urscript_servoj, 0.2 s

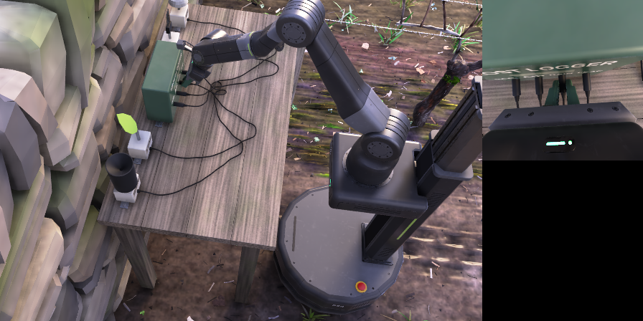R joints 18 53 70 16 31 152, 695 -237 74, 47 0 -88, -2 -100 -1, 13. Torso joints 470. Base. Camera 444 813 1334, 2 -52 -86, -99 -12 5
servoj([0.3099, 0.9328, 1.2253, 0.2761, 0.5326, 2.6488])
rq_move(225)
set_torso([0.470])
set_base([0.000, 0.000, 0.0000])

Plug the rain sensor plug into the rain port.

servoj([0.3071, 0.9418, 1.2074, 0.2870, 0.5189, 2.6400])
rq_move(254)
